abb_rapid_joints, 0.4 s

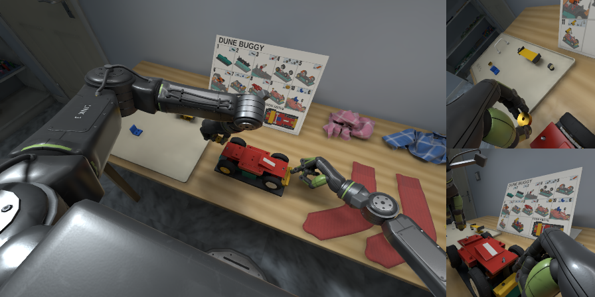R joints 23 46 -50 97 123 -22 -33, 447 -70 81, -7 80 -60, 87 34 36, 0, tips 21 44 80, 17 46 124, 6 43 75, -10 40 66, -22 39 60. L joints 76 32 -93 107 56 -115 147, 447 189 124, 1 0 -100, -28 -96 -1, 16, tips 14 -32 125, 24 -63 126, 6 -61 125, -10 -43 56, -22 -42 51. Torso joints 446. Base. Head 22 55. Camera 90 26 625, 53 22 -82, 38 -93 0
T_ROB_R: MoveAbsJ [23.2,46.0,-50.4,96.9,123.0,-22.1,-32.5], vmax, fine, tool0;
T_ROB_R: g_MoveTo 0.0;
T_ROB_R: Set_thumb [20.9,44.1,80.4];
T_ROB_R: Set_index [17.4,46.4,124.1];
T_ROB_R: Set_middle [5.7,43.1,74.6];
T_ROB_R: Set_ring [-9.8,40.3,66.2];
T_ROB_R: Set_little [-22.4,39.0,59.6];
T_ROB_L: MoveAbsJ [76.4,31.9,-93.2,107.0,56.0,-115.5,146.8], vmax, fine, tool0;
T_ROB_L: g_MoveTo 15.7;
T_ROB_L: Set_thumb [14.3,-31.6,124.6];
T_ROB_L: Set_index [23.7,-63.3,125.7];
T_ROB_L: Set_middle [5.6,-61.2,124.7];
T_ROB_L: Set_ring [-10.0,-42.7,56.0];
T_ROB_L: Set_little [-22.0,-41.9,50.9];
Set_torso [446.3];
Set_base [0.0,0.0,0.0];
Set_head [22.3,54.7];

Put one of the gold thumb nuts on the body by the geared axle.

T_ROB_R: MoveAbsJ [18.4,43.9,-46.5,96.6,126.6,-21.1,-35.3], vmax, fine, tool0;
T_ROB_R: Set_thumb [20.9,43.7,79.7];
T_ROB_R: Set_index [17.0,47.0,124.6];
T_ROB_R: Set_middle [5.9,43.6,74.9];
T_ROB_R: Set_ring [-9.8,40.3,66.1];
T_ROB_R: Set_little [-22.4,39.0,59.5];
T_ROB_L: MoveAbsJ [81.3,24.6,-99.5,101.6,64.1,-112.7,155.0], vmax, fine, tool0;
T_ROB_L: g_MoveTo 1.2;
T_ROB_L: Set_thumb [16.5,-46.5,120.4];
T_ROB_L: Set_index [22.1,-53.3,122.7];
T_ROB_L: Set_middle [5.5,-57.2,123.1];
T_ROB_L: Set_ring [-10.1,-42.9,55.8];
T_ROB_L: Set_little [-21.5,-41.5,50.9];
Set_torso [443.9];
Set_base [0.0,0.1,0.0];
